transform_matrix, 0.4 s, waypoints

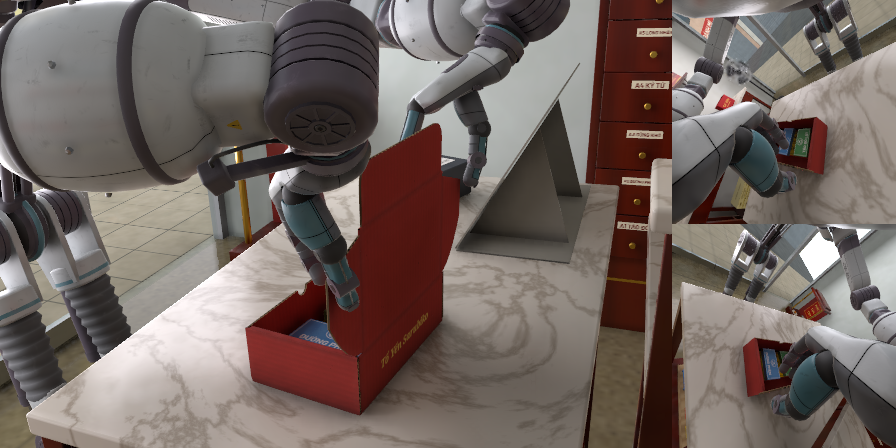R 773 -247 187, 16 19 -97, -74 68 1, 42, tips 21 27 154, 30 89 155, 6 89 155. L 785 56 207, 14 -21 -97, 79 61 -2, 42, tips 21 -27 153, 30 -89 154, 6 -90 154. Base. Camera 1080 -775 482, -46 81 -36, 88 48 -6
right matrix: -0.658 -0.736 0.163 0.773 -0.710 0.677 0.191 -0.247 -0.251 0.010 -0.968 0.187; gripper: 0.042; thumb: 0.021 0.027 0.154; index: 0.030 0.089 0.155; middle: 0.006 0.089 0.155
left matrix: -0.593 0.793 0.140 0.785 0.765 0.609 -0.211 0.056 -0.252 -0.018 -0.967 0.207; gripper: 0.042; thumb: 0.021 -0.027 0.153; index: 0.030 -0.089 0.154; middle: 0.006 -0.090 0.154
base: 0.000 0.000 0.000

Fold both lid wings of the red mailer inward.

right matrix: -0.658 -0.734 0.169 0.772 -0.709 0.679 0.188 -0.247 -0.253 0.004 -0.967 0.190; thumb: 0.022 0.027 0.154; middle: 0.006 0.089 0.154
left matrix: -0.594 0.791 0.148 0.787 0.764 0.612 -0.204 0.053 -0.252 -0.008 -0.968 0.188; index: 0.030 -0.090 0.154; middle: 0.006 -0.089 0.154
